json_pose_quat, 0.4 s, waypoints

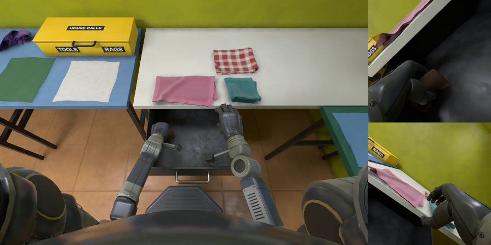R 430 -143 855, 66 9 -74, 73 10 67, 45, tips 15 17 125, 21 77 126, 4 77 126, -12 77 122, -27 79 109. L 451 96 646, 20 -2 -98, -97 10 -20, 23, tips 16 -27 124, 21 -65 125, 4 -65 126, -13 -60 122, -27 -61 109. Base. Head 0 62. Camera 95 -1 1444, 47 0 -88, 0 -100 0
{"right": {"position": [0.430, -0.143, 0.855], "rotation": [0.237, 0.614, 0.703, 0.270], "gripper": 0.045, "thumb": [0.015, 0.017, 0.125], "index": [0.021, 0.077, 0.126], "middle": [0.004, 0.077, 0.126], "ring": [-0.012, 0.077, 0.122], "little": [-0.027, 0.079, 0.109]}, "left": {"position": [0.451, 0.096, 0.646], "rotation": [0.068, -0.666, 0.739, -0.075], "gripper": 0.023, "thumb": [0.016, -0.027, 0.124], "index": [0.021, -0.065, 0.125], "middle": [0.004, -0.065, 0.126], "ring": [-0.013, -0.060, 0.122], "little": [-0.027, -0.061, 0.109]}, "base": [0.000, 0.000, 0.000], "head": [-0.001, 1.083]}

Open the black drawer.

{"right": {"position": [0.430, -0.143, 0.854], "gripper": 0.044}, "left": {"position": [0.451, 0.096, 0.643], "rotation": [0.046, -0.668, 0.741, -0.052], "gripper": 0.021, "thumb": [0.015, -0.028, 0.124], "index": [0.021, -0.064, 0.125], "ring": [-0.012, -0.059, 0.122]}, "head": [-0.001, 1.081]}
